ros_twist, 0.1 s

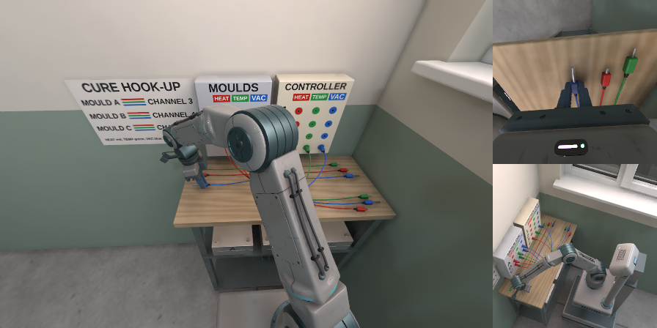R 502 286 19, -1 -19 -98, 100 0 -1, 13. Base. Camera 8 146 539, 76 -4 -65, -6 -100 0

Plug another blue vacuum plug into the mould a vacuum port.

twist: {linear: {x: -0.149, y: -0.017, z: 0.006}, angular: {x: 0.00, y: 0.00, z: 0.00}}
gripper: {position: 0.000}
cmd_vel: {linear: {x: 0.000, y: 0.000}, angular: {z: 0.00}}
